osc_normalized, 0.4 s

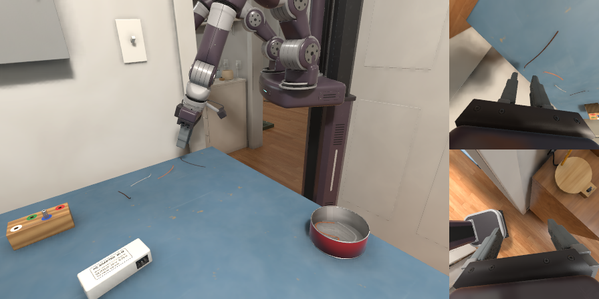R 513 -74 940, 6 42 -91, 100 -8 2, 94. L 467 328 848, 36 -10 -93, 23 97 -2, 28. Base. Camera 355 1081 1148, -2 -91 -41, -100 5 -5

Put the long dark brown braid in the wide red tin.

[-0.001, -0.001, 0.000, 0.000, 0.000, 0.000, -1.00, 0.092, -0.016, -0.225, 0.015, -0.007, 0.012, 0.40, 0.000, 0.000, 0.000]
